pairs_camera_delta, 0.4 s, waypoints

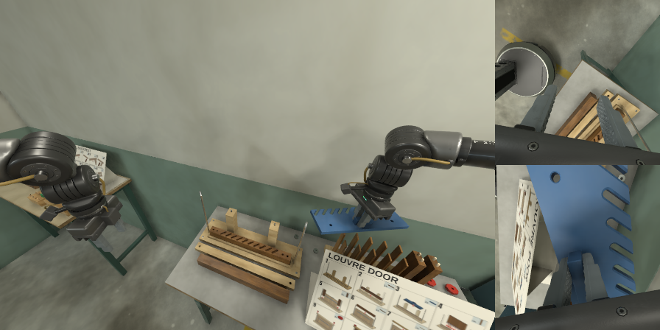R 376 187 556, 0 83 56, -7 -56 82, 16. L -392 214 487, 0 83 56, -2 -56 83, 52. Base. Camera 835, 0 -83 -56

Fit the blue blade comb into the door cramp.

R: position x=-112 y=-31 z=-22 rotation rx=+0.2 ry=-34.6 rz=-23.6 grip=-15 | L: position x=-1 y=+0 z=+0 rotation rx=+0.0 ry=+0.0 rz=-0.1 | base forward=+0 left=+0 turn_left=+0.0
